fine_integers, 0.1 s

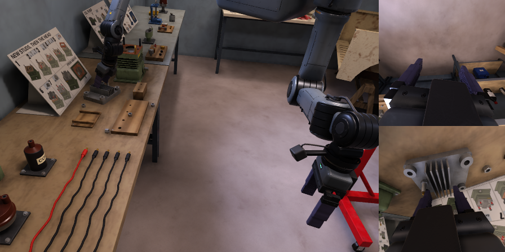R 278 -622 73, 16 -39 -91, 93 37 0, 55. L 361 441 193, 13 -4 -99, 87 48 9, 94. Base. Camera 880 488 673, -63 -54 -57, -69 72 8
27833,-62222,7349,15434,22868,-3463,5513,36119,44094,19289,15413,25898,469,9400,0,0,0

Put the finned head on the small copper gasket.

27927,-62165,7149,15437,22879,-3439,5513,36119,44096,19274,15414,25898,470,9400,-6,-9,-1
